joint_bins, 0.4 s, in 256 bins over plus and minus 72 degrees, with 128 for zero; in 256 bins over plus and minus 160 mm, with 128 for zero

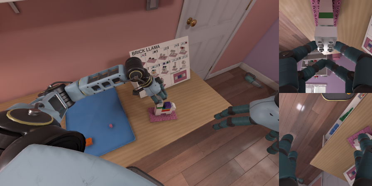R joints 101 53 -81 126 106 -100 -16, 361 -160 320, 0 0 -100, 0 100 0, 112, tips 19 -66 131, 19 66 131, -19 66 131, -19 -66 131. L joints 33 48 -40 121 -119 72 88, 473 104 184, 34 -47 -81, 81 58 0, 25, tips 18 21 129, 19 -20 130, -19 -5 125, -19 5 125. Torso joints 731. Base. Camera 120 35 644, 54 30 -79, 48 -88 0

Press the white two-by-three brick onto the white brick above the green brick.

128 128 128 128 128 128 128 255 128 128 128 128 128 128 128 128 128 128 128 128 128 128 128 128 127 128 128 23 128 128 128 128 128 128 128 128 128 128 128 128 128 128 128 128
